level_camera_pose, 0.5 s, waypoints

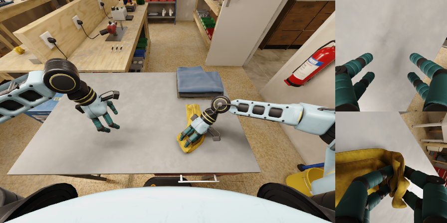R 84 499 183, -55 74 -39, -60 -67 -43, 3, tips 18 -1 129, 19 18 130, -19 12 132, -19 -7 129. L -229 395 231, 14 99 0, 34 -5 -94, 58, tips 19 37 131, 19 -37 131, -19 -37 131, -19 38 131. Base. Head 0 55. Camera 661, 0 82 57, 100 0 0
R521625296445574461440433457003t500500500i500500500m500500500r500500500 L443599308514599500534495406058t500500500i500500500m500500500r500500500 B500500500 E500500

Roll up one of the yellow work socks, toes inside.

R520625295447576462438435456000t500524483i500463476m500459469r500536472 Lt500501499i500499500m500499499
